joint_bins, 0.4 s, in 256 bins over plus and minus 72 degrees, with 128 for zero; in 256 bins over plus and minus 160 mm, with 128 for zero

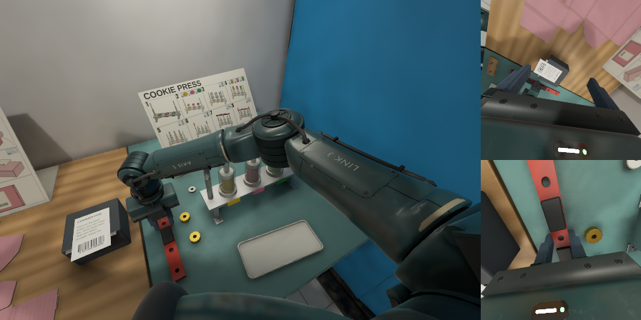R joints 84 -4 -107 67 -89 73 -118, 461 80 14, 0 0 -100, 17 -99 0, 30. L joints 119 63 -99 99 -74 104 -24, 431 340 295, 0 0 -100, 88 48 0, 110. Torso joints 375. Base. Head -19 41. Camera 109 -27 511, 71 -24 -66, -33 -95 0

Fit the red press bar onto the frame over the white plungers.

135 131 133 133 132 134 130 46 128 128 128 128 128 128 128 255 128 128 128 128 128 128
